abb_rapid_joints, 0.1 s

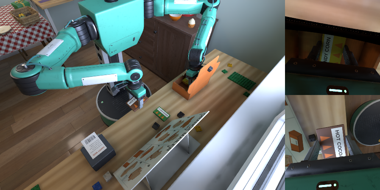R joints 101 49 -102 116 -86 84 -26, 518 -214 162, 1 -1 -100, -100 -3 -1, 68. L joints 95 46 -115 110 74 -64 70, 577 219 38, 21 0 -98, 1 -100 1, 56. Torso joints 532. Base. Camera 921 -489 804, -50 40 -77, 64 77 -2
T_ROB_R: MoveAbsJ [101.1,49.1,-101.9,115.9,-85.8,83.9,-25.6], vmax, fine, tool0;
T_ROB_R: g_MoveTo 68.3;
T_ROB_L: MoveAbsJ [94.8,45.5,-114.6,109.9,73.7,-63.9,70.2], vmax, fine, tool0;
T_ROB_L: g_MoveTo 56.4;
Set_torso [532.2];
Set_base [0.0,0.0,0.0];

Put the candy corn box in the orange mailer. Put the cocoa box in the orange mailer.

T_ROB_R: MoveAbsJ [100.1,43.6,-101.0,115.7,-87.3,82.8,-28.6], vmax, fine, tool0;
T_ROB_R: g_MoveTo 60.6;
T_ROB_L: MoveAbsJ [93.5,45.0,-115.4,109.2,72.2,-62.5,70.8], vmax, fine, tool0;
T_ROB_L: g_MoveTo 48.8;
